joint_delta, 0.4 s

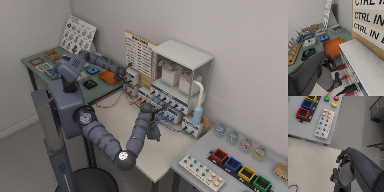R joints 102 82 -88 127 -91 100 -40, 410 -338 1062, 18 49 -85, 0 -87 -50, 9, tips 17 30 106, 18 64 108, 6 43 74, -10 40 66, -21 39 60. L joints 96 55 -112 102 -125 98 -17, 553 409 951, 38 11 -92, 27 -96 -1, 10, tips 18 -29 106, 18 -65 107, 6 -43 73, -10 -41 64, -22 -40 58. Torso joints 704. Base. Camera -142 -1209 2133, 39 69 -61, 88 -48 1

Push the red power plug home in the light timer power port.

R500502501502500501501501t500500499i500500500m500500500r500500500l500500500 L548556533575546524463499t500500500i499500500m500500501r500500502l501501502 B500500500
